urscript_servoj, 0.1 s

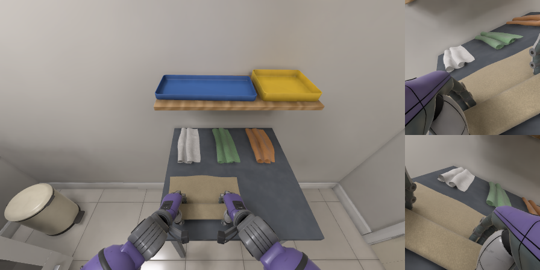R joints 2 22 -30 117 -8 -51 45, 345 -76 21, 9 21 -97, 100 1 10, 54, tips 15 12 125, 21 81 125, 4 82 125, -13 81 122. L joints 4 25 -34 116 -10 -53 51, 346 74 21, 9 -21 -97, -100 0 -10, 55, tips 15 -12 125, 21 -81 126, 4 -84 125, -12 -82 122. Torso joints 495. Base. Head 0 45. Camera 131 0 631, 71 0 -70, 0 -100 0
servoj([0.0286, 0.3773, -0.5158, 2.0339, -0.1427, -0.8980, 0.7772]) # right
rq_move(110) # right
set_thumb([0.015, 0.012, 0.125]) # right
set_index([0.021, 0.081, 0.125]) # right
set_middle([0.004, 0.082, 0.125]) # right
set_ring([-0.013, 0.081, 0.122]) # right
servoj([0.0737, 0.4314, -0.5891, 2.0328, -0.1735, -0.9204, 0.8815]) # left
rq_move(109) # left
set_thumb([0.015, -0.012, 0.125]) # left
set_index([0.021, -0.081, 0.126]) # left
set_middle([0.004, -0.084, 0.125]) # left
set_ring([-0.012, -0.082, 0.122]) # left
set_torso([0.495])
set_base([0.000, 0.000, 0.0000])
set_head([-0.0008, 0.7802])

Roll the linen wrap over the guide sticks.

servoj([0.0199, 0.3765, -0.5146, 2.0355, -0.1549, -0.8861, 0.7804]) # right
rq_move(122) # right
set_thumb([0.015, 0.015, 0.124]) # right
set_index([0.021, 0.080, 0.125]) # right
set_middle([0.004, 0.081, 0.125]) # right
set_ring([-0.013, 0.076, 0.122]) # right
servoj([0.0649, 0.4306, -0.5878, 2.0344, -0.1871, -0.9095, 0.8854]) # left
rq_move(126) # left
set_thumb([0.015, -0.015, 0.125]) # left
set_index([0.021, -0.078, 0.126]) # left
set_middle([0.004, -0.079, 0.125]) # left
set_ring([-0.012, -0.078, 0.122]) # left
